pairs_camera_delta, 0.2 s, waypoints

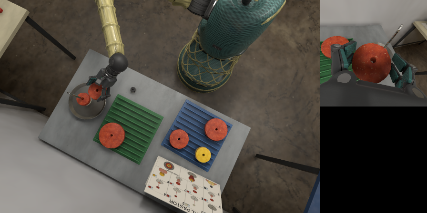R -335 -81 992, -63 51 58, -55 -82 12, 93. Base. Camera 1229, -1 -13 -99

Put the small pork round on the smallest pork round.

position x=-30 y=-27 z=-44 rotation rx=+0.5 ry=+0.3 rz=+5.5 grip=-3
